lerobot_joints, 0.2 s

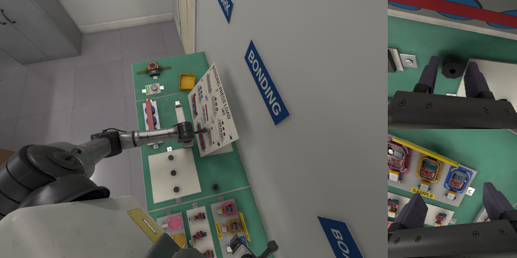R joints -44 2 3 139 0 -85 4, 160 -265 117, 18 -6 -98, -7 -100 5, 94. L joints 6 31 -39 99 27 -85 0, 361 223 20, 0 1 -100, -62 -78 -1, 46. Torso joints 621. Base. Head 41 69. Camera 202 37 845, 27 24 -93, 65 -76 0
{"right_j1.pos": -44.0, "right_j2.pos": 2.4, "right_j3.pos": 2.8, "right_j4.pos": 139.1, "right_j5.pos": 0.1, "right_j6.pos": -85.1, "right_j7.pos": 3.5, "right_grip.pos": 100, "left_j1.pos": 6.1, "left_j2.pos": 30.9, "left_j3.pos": -39.0, "left_j4.pos": 99.4, "left_j5.pos": 27.3, "left_j6.pos": -84.7, "left_j7.pos": -0.1, "left_grip.pos": 49, "t1.pos": 621.3, "forward.pos": 0.0, "left.pos": 0.0, "turn_left.pos": 0.0, "pan.pos": 40.8, "tilt.pos": 68.7}

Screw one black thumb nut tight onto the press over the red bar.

{"right_j1.pos": -44.0, "right_j2.pos": 2.3, "right_j3.pos": 2.8, "right_j4.pos": 139.1, "right_j5.pos": 0.1, "right_j6.pos": -85.1, "right_j7.pos": 3.5, "right_grip.pos": 100, "left_j1.pos": 6.1, "left_j2.pos": 30.6, "left_j3.pos": -39.1, "left_j4.pos": 98.6, "left_j5.pos": 27.2, "left_j6.pos": -84.0, "left_j7.pos": -0.4, "left_grip.pos": 49, "t1.pos": 621.3, "forward.pos": 0.0, "left.pos": 0.0, "turn_left.pos": 0.0, "pan.pos": 40.8, "tilt.pos": 68.7}
